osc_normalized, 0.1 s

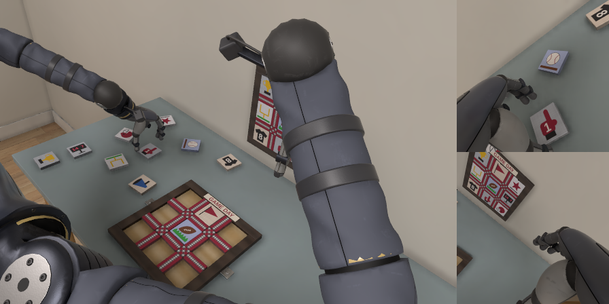R 437 -312 377, 0 0 -100, 100 0 0, 96, tips 15 -12 123, 21 106 124, 4 106 125, -13 107 122, -28 104 102. L 561 229 44, 0 0 -100, -100 1 0, 72, tips 15 -3 125, 24 -90 126, 6 -91 126, -10 -40 66, -21 -39 60. Camera 9 -491 721, 63 47 -62, 64 -77 7

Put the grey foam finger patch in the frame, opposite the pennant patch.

[0.000, 0.000, 0.000, 0.000, 0.000, 0.000, -1.00, 0.000, 0.000, 0.000, 0.000, 0.000, 0.000, 0.000, 0.000, 0.000, 0.000, 0.000, 0.000, 0.000, 0.000, 0.000, -0.003, -0.003, -0.029, 0.005, -0.004, 0.008, -0.48, 0.000, -0.009, 0.000, 0.000, 0.010, 0.000, 0.000, 0.013, 0.000, 0.000, 0.000, 0.000, 0.000, 0.000, 0.000]
